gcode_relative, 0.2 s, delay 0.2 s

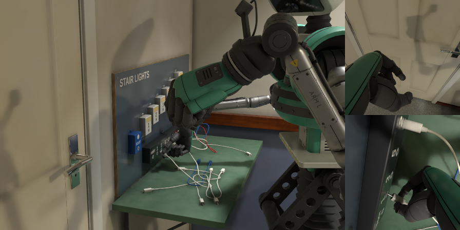R 448 -397 877, 66 61 -43, -12 -49 -87, 2, tips 15 35 124, 16 59 125, 6 45 65, -10 42 57, -22 41 52. L 338 422 1219, 15 -56 -81, -96 -27 1, 14, tips 15 -26 124, 15 -67 125, 6 -43 74, -10 -41 66, -21 -39 60. Base. Camera 316 1119 1389, 7 -97 -23, -100 -7 1

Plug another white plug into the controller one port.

T1 G91 G1 X-0.2 Y-1.0 Z0.6 A0.0 B0.0 C0.0 S0.0
T2 G91 G1 X0.0 Y0.0 Z0.0 A0.0 B0.0 C0.0 S14.5
